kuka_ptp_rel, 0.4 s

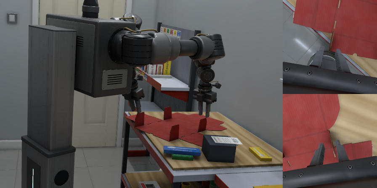R joints 93 9 -114 62 -64 6 -36, 665 -144 105, 15 1 -99, 3 -100 0, 30. L joints 99 -4 -122 129 -73 -28 43, 403 73 105, 35 1 -93, 3 -100 0, 30. Torso joints 809. Base. Camera -795 -1184 599, 68 70 -23, 73 -68 8

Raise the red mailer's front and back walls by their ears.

R: PTP_REL {A1 -2.07, A2 -1.17, A3 -1.19, A4 -3.88, A5 1.78, A6 0.59, A7 -2.44}
R: GRIP(21.9)
L: PTP_REL {A1 -2.85, A2 0.39, A3 -1.25, A4 -3.59, A5 0.86, A6 -1.69, A7 -3.02}
L: GRIP(21.9)
